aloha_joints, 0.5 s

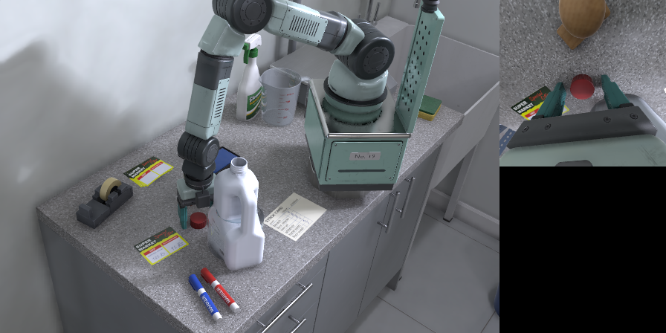R joints -19 59 10 106 -30 18 -52, 402 177 16, 0 0 -100, -96 -26 0, 68. Camera 424 1262 1069, -10 -77 -63, -99 8 6
[-0.329, 1.025, 0.182, 1.857, -0.528, 0.308, -0.904, 0.72]

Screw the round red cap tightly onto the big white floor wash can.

[-0.329, 1.025, 0.183, 1.856, -0.528, 0.310, -0.904, 0.32]
